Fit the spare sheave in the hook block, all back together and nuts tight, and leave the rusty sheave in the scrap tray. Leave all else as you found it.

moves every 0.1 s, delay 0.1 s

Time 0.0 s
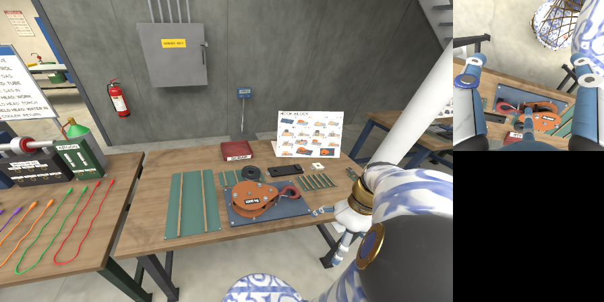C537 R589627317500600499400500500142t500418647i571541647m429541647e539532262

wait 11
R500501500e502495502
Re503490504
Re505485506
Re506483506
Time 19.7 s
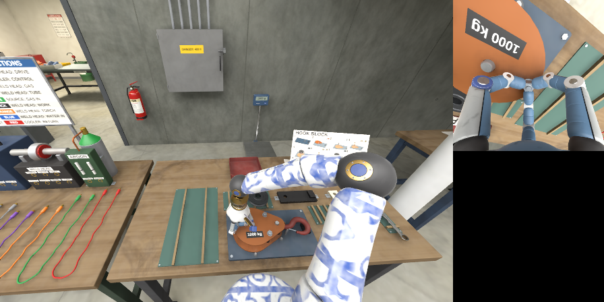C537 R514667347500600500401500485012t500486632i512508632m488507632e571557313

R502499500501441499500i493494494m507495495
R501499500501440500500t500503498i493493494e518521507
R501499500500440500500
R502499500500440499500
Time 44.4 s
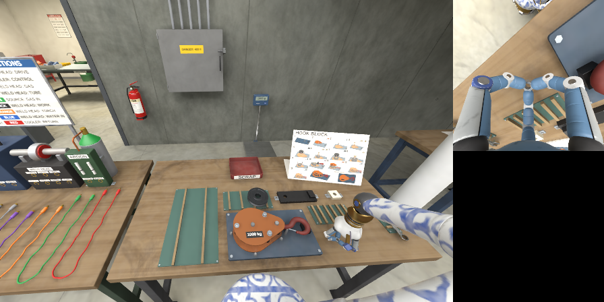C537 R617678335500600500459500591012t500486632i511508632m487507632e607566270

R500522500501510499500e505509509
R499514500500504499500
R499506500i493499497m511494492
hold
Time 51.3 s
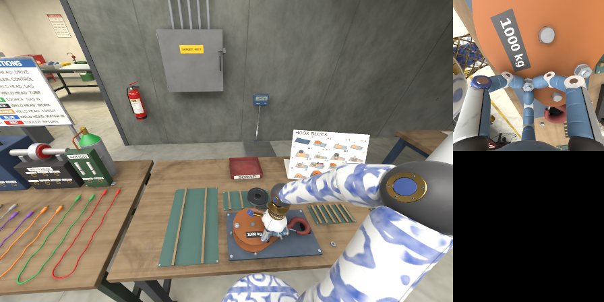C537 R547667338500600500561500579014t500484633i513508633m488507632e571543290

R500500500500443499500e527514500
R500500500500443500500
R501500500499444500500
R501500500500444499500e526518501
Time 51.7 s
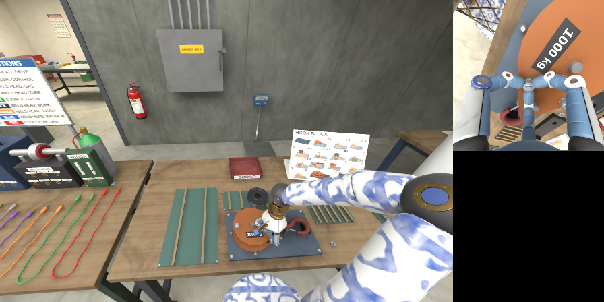C537 R547667339500600500480500598014t500484633i514508633m488508632e582549290

R500500499500443499500
R501500499500444500500
R501499500500443500500e524522500
R501499499500443499500
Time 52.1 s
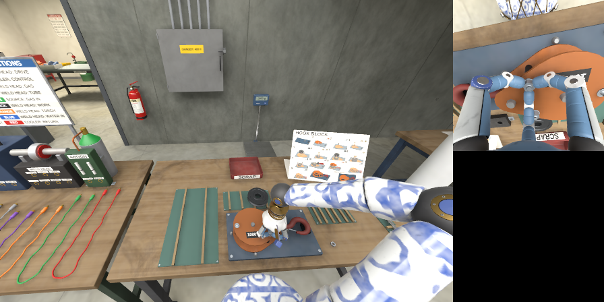C537 R547667339500600500414500550014t500485633i514508633m488508632e593557290

R501500499500443499500e520522502
R501499499500444499500
R502499499500444500500
R501500499499444500500e515522502
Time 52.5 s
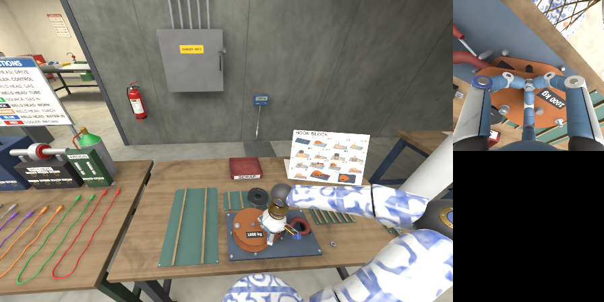C537 R547667339500600501405500469014t500485632i513508633m488508633e601567291

R502500499500443499500i485487486m515490487
R502500499500444499500e512520502
R502499499500447499500
R502500499500466500500
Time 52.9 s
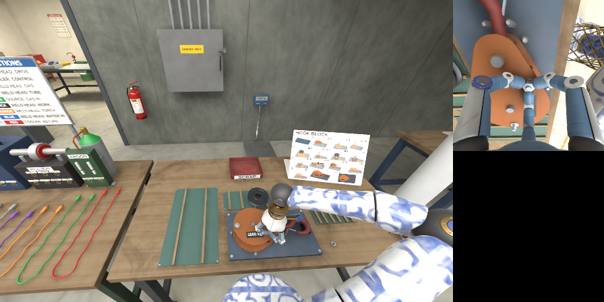C537 R547667339500600500460500408014t500485633i513508633m487508633e607575292

hold
hold
hold
R501500500500500500500
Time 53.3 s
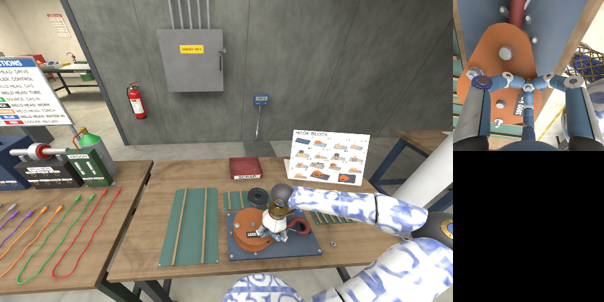C537 R547667339500600501479501402014t500485633i513508633m487508633e609578292

hold
hold
hold
R502500500499503500500t500508495i491492493m510493493
R502500500499506500500t500501499i498498499m502499499
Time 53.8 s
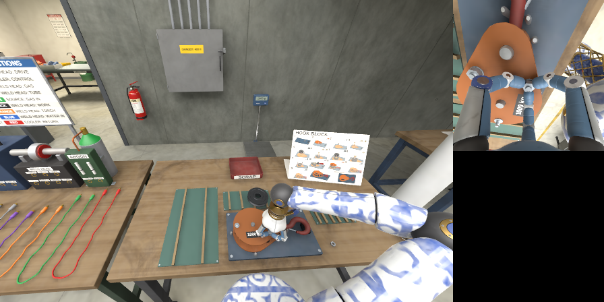C537 R546667339500600501480501402014t500485633i513508633m487508633e609578292

R502500500499513500500t500499500i501500500m499500500
R502500500500523500500t500498500i502501500m499501500
R501500500500539500500t500497500i503502500m499501499e494488498
R500500499500553500500t500497500i503502500m498501499
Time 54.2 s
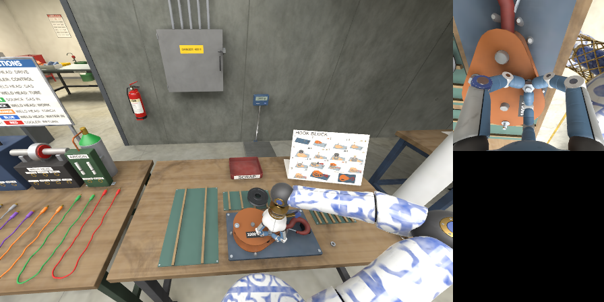C537 R547667339500600500462500408016t500484633i513508633m485509634e607576292

R500500500500559501500t500496500i503502500m497500499
R500500500500560501500e486479497
R500500500500561501500i502501500m498500500
R500499500500561500500i501500500m499500500e482478498
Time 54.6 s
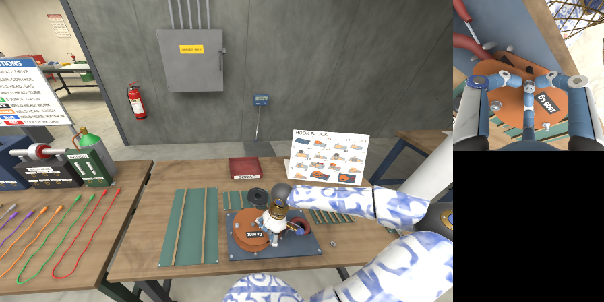C537 R547667338500600500406500465024t500480633i516510633m483510633e602568291

R499499500500560500500
R499500500500560501500e480479498
R500500500500560501500m501500500
R500500500500560501500e476479498
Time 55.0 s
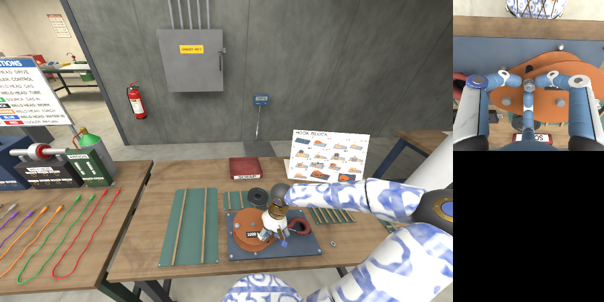C537 R547667338500600500415500552025t500479633i517510633m482510633e593558291

R499499500500560501500
R500499500500560500500e474482499
R500500500500560500500t500501500
R500500500500560501500
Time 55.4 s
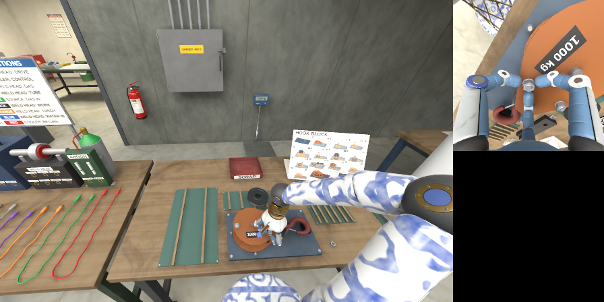C537 R547667338500600500487500599025t500479633i517510633m482510633e582549290

R500499500500560501500e475486500
R500499500500560500500
R500500500500559500500e477491500
R499500501501559500500
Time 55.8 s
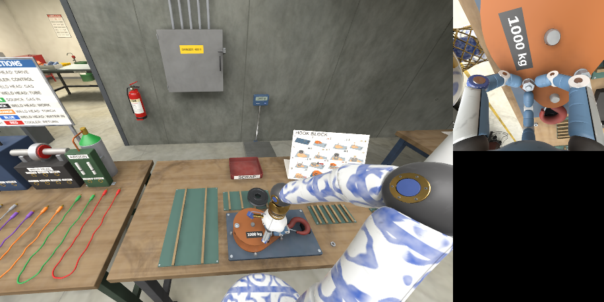C537 R547667338500600500570500571024t500480633i517510633m483510633e570543290

R500500500501560500500
R500500500500559500500e483494501
R500500500500560501500
R500500500500560501500
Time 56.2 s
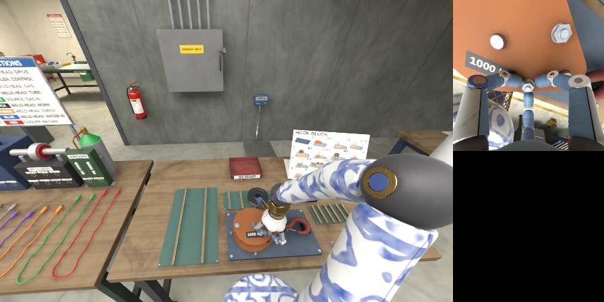C537 R547667339500600500600500490024t500480633i517510633m483510633e561540290

R500499500500560500500
R500499500500555500500
R500499500500535500500
R500500500500512500500
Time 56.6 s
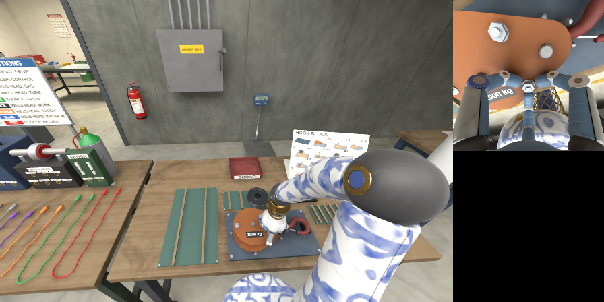C537 R547667339500600500556500417024t500480633i517510633m483510633e554538291

R500500500
hold
Rt500503500i498498500m502498500
R500500500500499500500t500505500i496497500m504497500
R500500500500498500500i496497500m504497500e496499501
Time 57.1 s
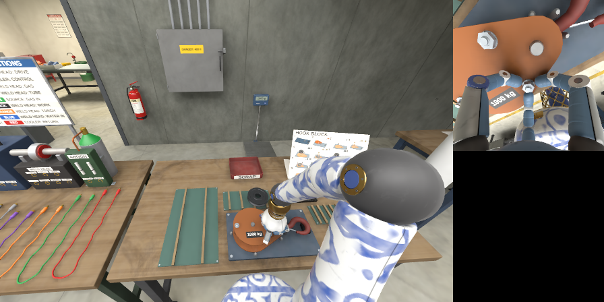C537 R547667339500600500547500412023t500480633i517510633m483510633e554538291

R500500500500496500500t500504500i495498500m505498500e495499501
R500500500500493500500t500501500i495498500m501500500e497500500
R500500500500486500500t500499499i499500499m501499499
R500500500500477500500t500502498i497498497m505497497
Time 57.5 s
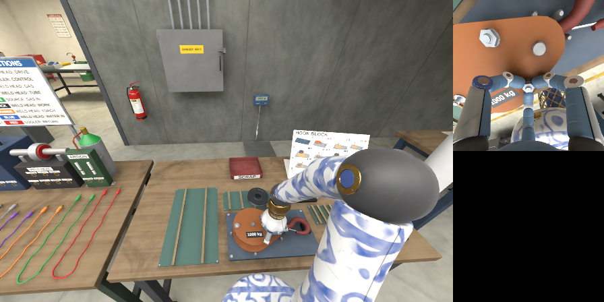C537 R547667338500600500552500415015t500485633i513508633m486508633e552538291

R500500500500462499500t500505497i494496495m508496495
R500499500500449499500t500506496i491494493m510495493
R500499500500441500500e515502499
R501500500500440500500t500506496
